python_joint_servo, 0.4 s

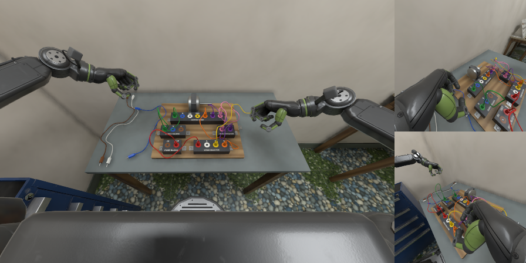R joints 54 77 -63 108 135 -53 -10, 381 -211 197, -42 63 -65, 83 55 0, 12, tips 17 28 106, 17 66 108, 6 44 74, -10 41 66, -21 39 60. L joints 95 65 -99 86 133 -52 -8, 517 255 224, -24 -54 -81, -91 42 -1, 12, tips 17 -28 107, 17 -66 108, 6 -44 74, -10 -40 66, -22 -39 60. Torso joints 429. Base. Head 0 56. Camera 92 2 586, 56 0 -83, 0 -100 0
right.servo_j([0.948, 1.350, -1.103, 1.877, 2.362, -0.928, -0.167])
right.gripper.move(0.012)
right.move_thumb(0.017, 0.028, 0.106)
right.move_index(0.017, 0.066, 0.108)
right.move_middle(0.006, 0.044, 0.074)
right.move_ring(-0.010, 0.041, 0.066)
right.move_little(-0.021, 0.039, 0.060)
left.servo_j([1.652, 1.129, -1.731, 1.494, 2.327, -0.900, -0.146])
left.gripper.move(0.012)
left.move_thumb(0.017, -0.028, 0.107)
left.move_index(0.017, -0.066, 0.108)
left.move_middle(0.006, -0.044, 0.074)
left.move_ring(-0.010, -0.040, 0.066)
left.move_little(-0.022, -0.039, 0.060)
torso.move(0.429)
base.move(0.000, 0.000, 0.000)
head.move(0.002, 0.979)

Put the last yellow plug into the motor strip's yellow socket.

right.servo_j([0.948, 1.348, -1.104, 1.871, 2.364, -0.931, -0.169])
right.move_thumb(0.017, 0.028, 0.107)
right.move_little(-0.021, 0.039, 0.059)
left.servo_j([1.652, 1.124, -1.732, 1.490, 2.326, -0.900, -0.145])
left.move_index(0.018, -0.066, 0.107)
left.move_middle(0.006, -0.044, 0.075)
left.move_ring(-0.010, -0.040, 0.065)
left.move_little(-0.021, -0.039, 0.059)
base.move(0.021, -0.016, -0.129)
head.move(0.002, 0.976)
